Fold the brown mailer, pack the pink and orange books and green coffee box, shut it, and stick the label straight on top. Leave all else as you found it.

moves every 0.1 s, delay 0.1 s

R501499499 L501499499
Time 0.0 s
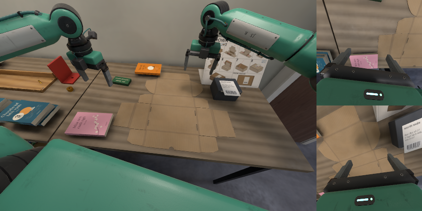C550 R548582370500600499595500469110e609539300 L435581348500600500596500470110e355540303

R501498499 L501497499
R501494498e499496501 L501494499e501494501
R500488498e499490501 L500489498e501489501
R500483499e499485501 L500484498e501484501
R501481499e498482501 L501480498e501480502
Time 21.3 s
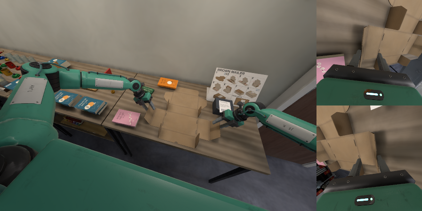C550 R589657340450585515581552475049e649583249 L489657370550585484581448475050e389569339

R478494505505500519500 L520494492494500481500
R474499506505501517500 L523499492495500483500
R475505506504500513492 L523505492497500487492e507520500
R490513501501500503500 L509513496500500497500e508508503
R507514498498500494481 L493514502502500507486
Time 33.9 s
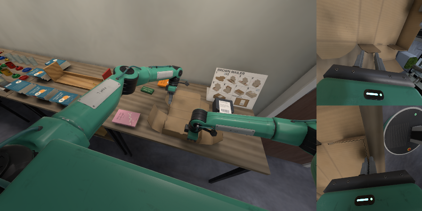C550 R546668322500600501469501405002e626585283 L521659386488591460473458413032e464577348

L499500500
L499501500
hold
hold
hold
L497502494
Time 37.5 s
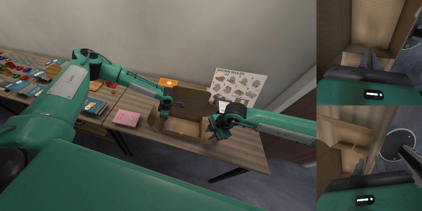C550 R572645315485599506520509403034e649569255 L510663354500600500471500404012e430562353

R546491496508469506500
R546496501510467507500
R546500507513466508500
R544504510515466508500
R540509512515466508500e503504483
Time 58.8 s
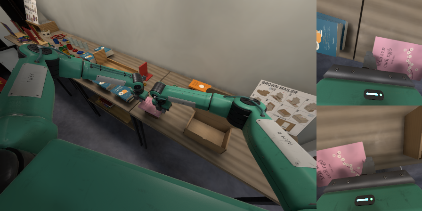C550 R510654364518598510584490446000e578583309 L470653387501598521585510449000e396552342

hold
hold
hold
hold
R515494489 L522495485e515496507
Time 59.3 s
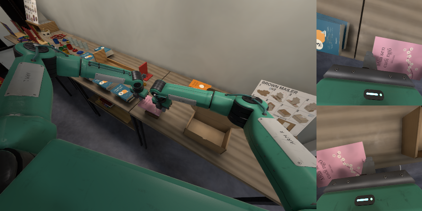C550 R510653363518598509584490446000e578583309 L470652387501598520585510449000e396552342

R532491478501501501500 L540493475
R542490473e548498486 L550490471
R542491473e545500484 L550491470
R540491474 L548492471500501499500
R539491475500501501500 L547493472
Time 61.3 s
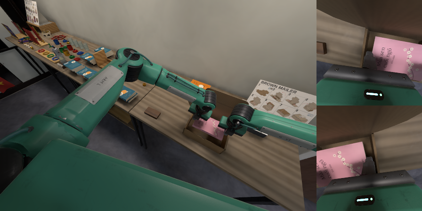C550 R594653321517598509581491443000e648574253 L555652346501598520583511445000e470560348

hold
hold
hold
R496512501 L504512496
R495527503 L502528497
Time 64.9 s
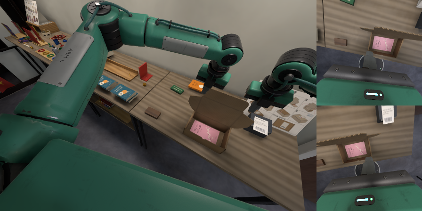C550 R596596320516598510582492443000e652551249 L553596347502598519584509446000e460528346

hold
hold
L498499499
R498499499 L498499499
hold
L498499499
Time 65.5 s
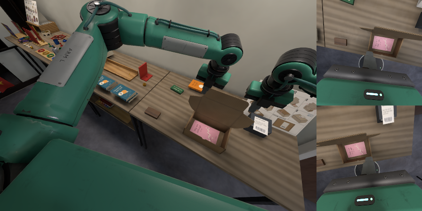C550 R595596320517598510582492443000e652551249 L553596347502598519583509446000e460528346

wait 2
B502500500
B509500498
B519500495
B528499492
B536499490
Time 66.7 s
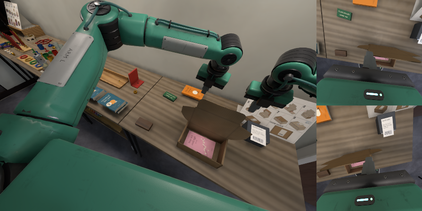C550 R596596320517598510582492443000e653551251 L553596347502598519584509446000e462528349

B547499486
B542499488
B535499491
B528499492
B518500495
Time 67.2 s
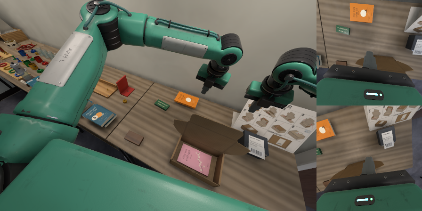C550 R595596319516598509582492443000e652551249 L552596346502598519583509446000e460528346

B509500498
hold
hold
hold
hold
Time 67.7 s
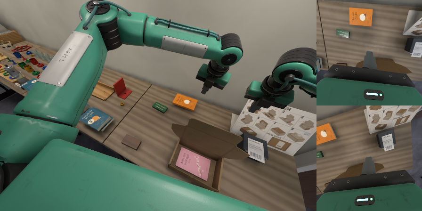C550 R595596320517598510582492443000e652551250 L553596347502598519583509446000e460528346

hold
hold
hold
hold
R493514514 L492515514
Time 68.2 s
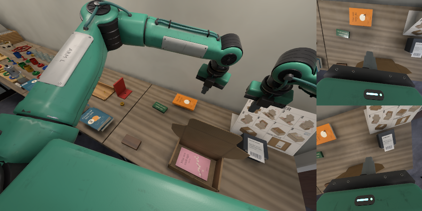C550 R595596320516598510582492443000e651551249 L553596347502598519584509446000e460528346

R489531530500499500500 L486531530500499500500
R486539539 L483539539500498500500
R486537539500498500500 L483537539e489523507
R487536536 L483536535500498500500e490523506
R488536534501498500500 L483535533e491524505
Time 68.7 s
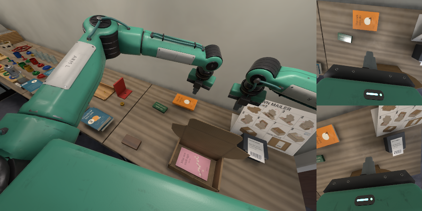C550 R590615338516598509583491445000e644559265 L545615365501598519585509448000e454540349

R488536535501498500500 L483536532501498499500e492523504
R488537537501498500500 L482537535501498499500
R487537538501498500500 L482536536500498500500
R488536537501497500500 L483537535500498500500
R488536536 L483536534500498500500
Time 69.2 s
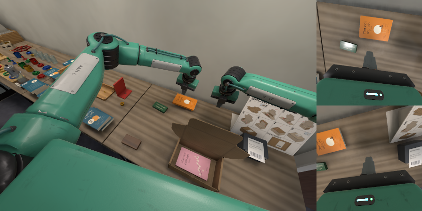C550 R585633356516598510585492448000e633568280 L538633383501598519586509451000e450553352

R488536536501498500500 L483536534501498500500
R487536537501498500500 L483536534501498500500e507526499
R488536537 L484536534e509526497
R487536536501499499500 L485535535e514528496
R488533534 L486534532501499499500
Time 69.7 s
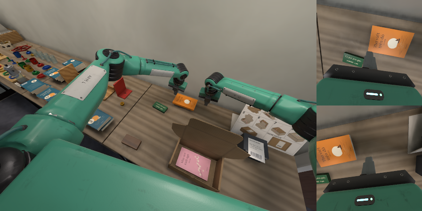C550 R580654376515598510586491450000e615579294 L530654402500598519588509453000e453567351

R492521521501499500500 L491521519
R497506507 L496506506
R500498499
hold
hold
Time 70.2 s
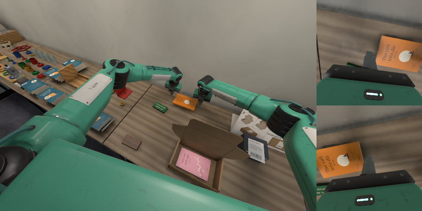C550 R577661384516598511587492451000e609582297 L527661409501598519588509454000e454571350

hold
R500499500 L501500499
R501499500 L502499499
hold
L500498499
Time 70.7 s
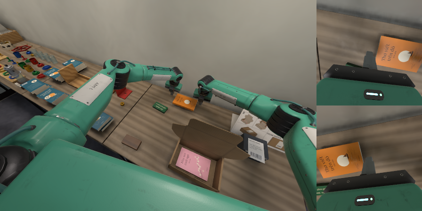C550 R577662384516598511587492451000e609582297 L527662409501598520588509454000e455572350

hold
hold
R497518500 L501518497
R494534500 L503534495
R492527501 L505527494
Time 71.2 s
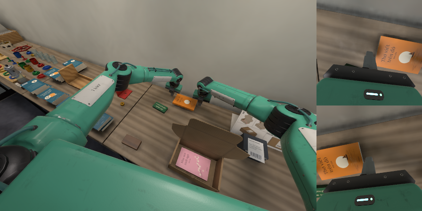C550 R576669384515598511587492451000e605586298 L528669409501598519588508454000e458577349

R492507503 L507507495500500500500
R490499503 L508498494
R491498502 L508498493
R494498501
L505499496
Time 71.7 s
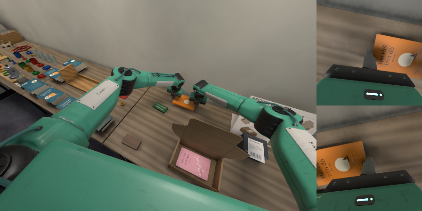C550 R573671386516598511587491451000e601587300 L531671407500598519588509454000e461579347

hold
R495499500
R495498500 L504498496
R495493500 L505493496
R495485500 L505486495
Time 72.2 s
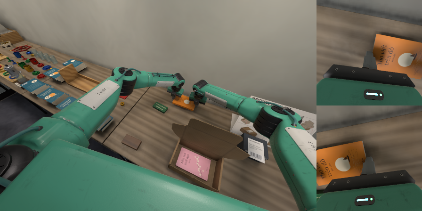C550 R573671386517598510587491451000e601587299 L531671407499598520588510454000e461578347

R495474500 L505474495e499485503
R495465500 L504466495e499479505
R495461500 L504462495
R495464500 L504464496
R495477500 L505477496
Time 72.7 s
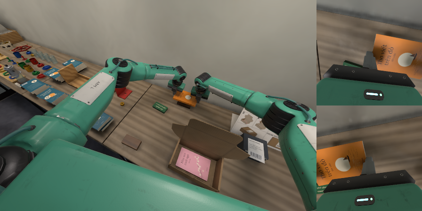C550 R573654386517598511587491451000e606579300 L531654407499598520588510454000e457568350

R495489500 L504491496
L504498496
hold
hold
B499500499
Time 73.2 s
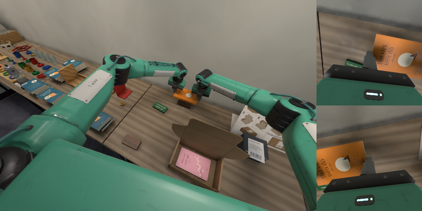C550 R573653386517598510587491451000e606578299 L531653407499598520588510454000e456567350

B491498491
B476495477
R496496497 B461493464
B453492456
B453491456
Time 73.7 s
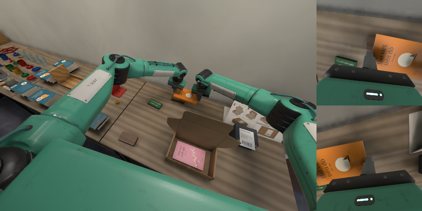C550 R573653385517598511587491451000e605578304 L531653406499598520588510454000e453566352

B461492464
L503502500499500499500 B478496479
hold
hold
hold
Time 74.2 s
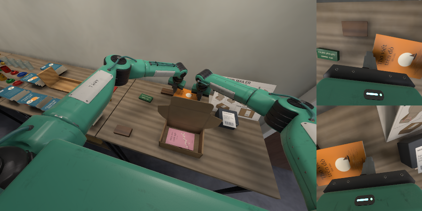C550 R573654387516598510587491451000e605578300 L531654408499598519588510454000e457567350

hold
hold
hold
hold
hold
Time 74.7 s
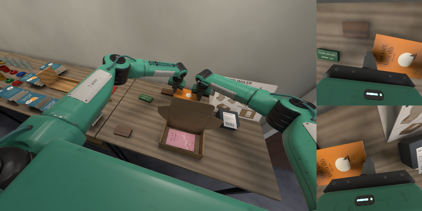C550 R573653386517598511587491451000e606578300 L531653407499598520588510454000e456567351

hold
L504498496
hold
R494493498 L504494494
R492477492501499501500 L501477488
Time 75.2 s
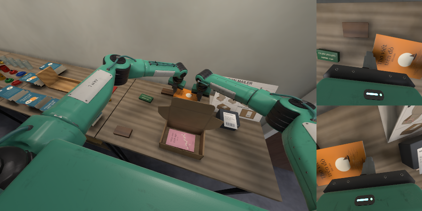C550 R573652385517598510587490451000e606578299 L531652406499598520588510454000e456566350

R489459486 L497459481500499499500
R488448483501499501500 L496448476e479469504
R487447481501498501500 L495447474499499499500e481467501
R488448481 L496448475e484470500
R488449481500499502500 L496450475499499499500e485473499
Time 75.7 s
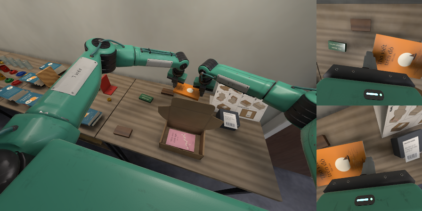C550 R570629377517598512588491453000e615566296 L527629397499598520589510456000e444550352

R487450478500498502500 L496451473e482473497
R487453474500498501500 L495453468499499498500e482473496
R486456469 L494456463499498498500
R486459465500499501500 L493460458499498499500
R485463462500498501500 L493464455499499499500
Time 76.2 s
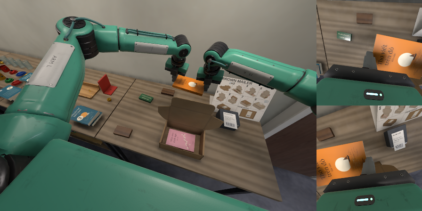C550 R565606363516598511589490455000e622555291 L522606382498598520591510459000e433535350

R485466459500498502500 L493467453499499499500
R485469457501498502500 L493470452499498499500e487480493
R485471456501498501500 L492472451e488481493
R485477453500498501500 L492478448499498499500e489483493
R484486451500497501500e508486490 L491487446499498499500e492489495
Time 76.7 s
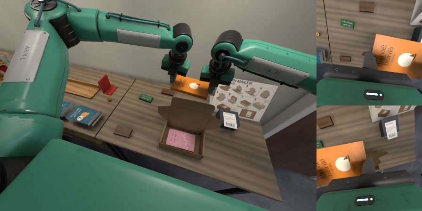C550 R558592340516598512591491459000e628548286 L515592358497598520592510462000e425525346

R485499450e509485489 L492499446499498499500e495494497
R485510451500497501500e508493491 L492509447499497498500e498498499
R486519452500497502500 L492517448499497498500e502502501
R487524454500497502500 L493522450499498499500e507505503
R489531462500497502500 L495530456499498499500e514510505
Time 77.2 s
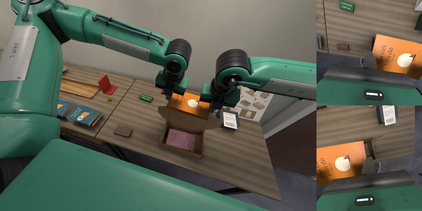C550 R552600314515598513592491463000e633546281 L509599330496598520593510466000e424523346

R492538470500497501500 L498537463500497498500
R496545482500497501500 L502544475
R499549494 L506549488499499499500
R502549504 L509551499499499499500
R503549510500499502500 L510552505e516533508
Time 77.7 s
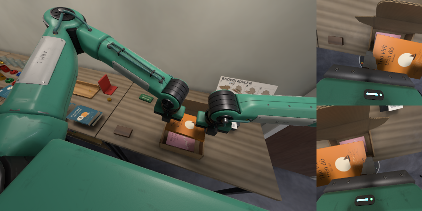C550 R553623308515598513593490465000e634560280 L509622322495598520594511469000e433536350

R503549511 L510551507500499498500e513532507
R503549511501498501500e501533494 L511551508e515535505
R503548511 L511550508500499498500e513536504
R503545510 L511548507e511534503
R500527507 L508529504e508521501
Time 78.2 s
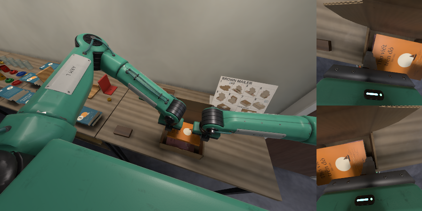C550 R557649314515598513594490467000e634576277 L513649327495598519595510470000e441553353

hold
R495499500
hold
hold
L504499498
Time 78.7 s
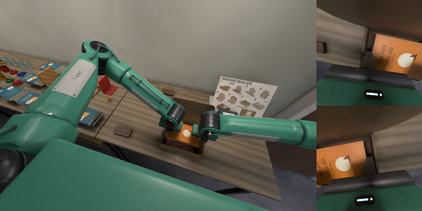C550 R558653315515598513594490467000e634577277 L513652328495598520595510470000e441555353

R496507501 L504508498
R495523501 L503524498
R495534501 L503535499
R494536501 L504537500e507525499
R494530501 L504531499e509521498
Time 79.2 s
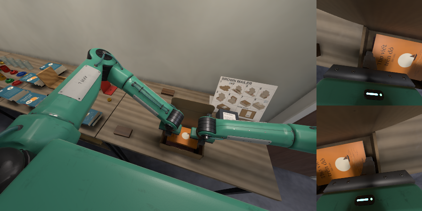C550 R558666315515598513594490467000e632584277 L513666328495598519595510470000e444564352

R494521500 L504521498e505517498
R494512500 L504512497e503509499
R494504500501499502500 Le503505499
R495500500 L504501497
hold
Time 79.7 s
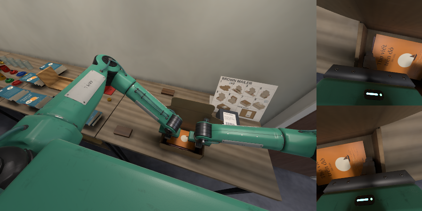C550 R558672315515598513594490467000e631587277 L513672329496598520595510470000e445568352

hold
R500499499 L499500499
R504495497 L495496500
R504475497 L495477500
R502455497 L496455499e489470502
R500445496 L494445500500501500500
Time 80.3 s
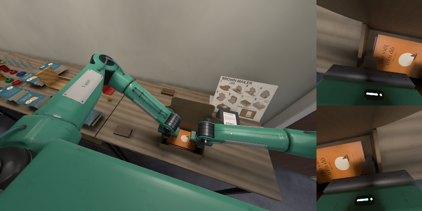C550 R559665314513598514594492468000e634582274 L511665329497598519595509470000e440561352

R500448495 L489448503499504500510e479462499
R500468497 L478459513498511501509e467465496
R500489499 L467469525498517502510e453469493
L462477531498521502500e448476489
R499499500 L462480535498524502511e448479486
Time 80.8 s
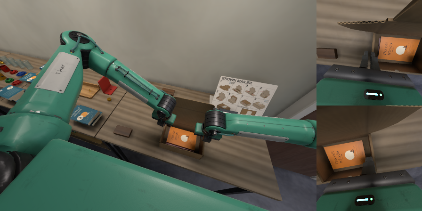C550 R559648314513598514594492468000e637575274 L499642339499598517585509449016e420544350

L465488538497528503500e455486486
L469493542497531503512e464492487
L473499545496534503500e471500489
L476503547496535504512e475514492
L479509548497536504500
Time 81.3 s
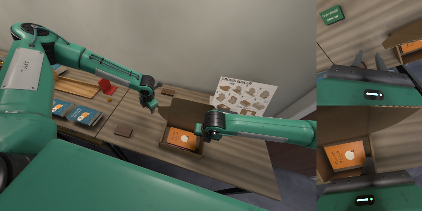C550 R559648314513598514594492468000e637575274 L485639360503599511548508413049e400542344

L482515547497536503510
L486519547497535503500
L489522546497533503507
L492526544498528502500
L494529543499523502504e525524511
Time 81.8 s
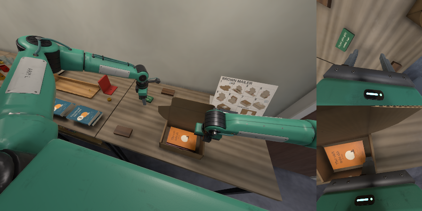C550 R559648313513598514594492468000e637575274 L477649386502600503488503401068e403552346

L496532541499518501500e530526511
L497534540499514501504e533529510
L498536539500512501500
L499533536500512501500
L499520522
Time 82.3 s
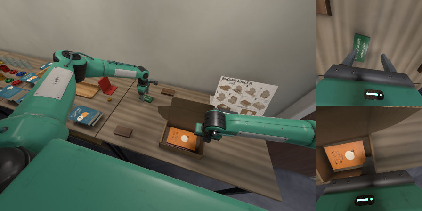C550 R559648313513598514594492468000e637575274 L475667408501600499460500408076e419568350

L501506506
hold
L500499497501501500500
hold
hold
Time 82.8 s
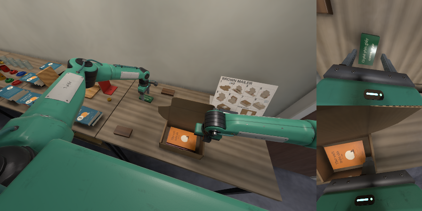C550 R559648313513598514594492468000e637575274 L474671412500600500455500410076e421570350

L501499499
hold
R500499498 L501498498
R500499497 L501498498
hold
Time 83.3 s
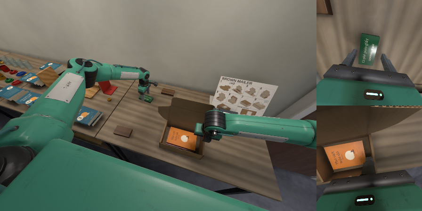C550 R559648313513598514594492468000e637575274 L475671412500600500455500410076e421570350

hold
hold
L500500499500500501494
L500502499
L499504499500500500500
L499504500
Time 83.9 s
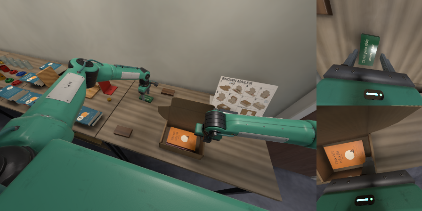C550 R559648313513598514594492468000e637575274 L475672412499600500455499411070e422571350

L499504500
L500504500
L500504500
L500505500
L499505500
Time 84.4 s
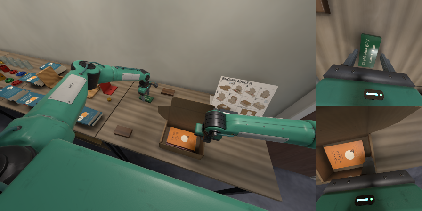C550 R559648313513598514594492468000e637575274 L475675413500600500455500411070e423573350

L499504500
L500502500
L500501499
hold
hold
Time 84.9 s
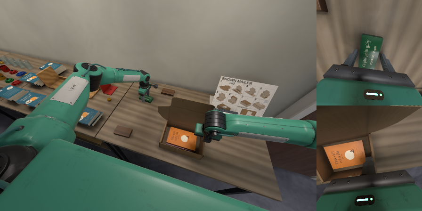C550 R559648313513598514594492468000e637575274 L474677413500600500455500411070e424575350

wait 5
L499499499500500500497
hold
hold
L500498498500500500497
hold
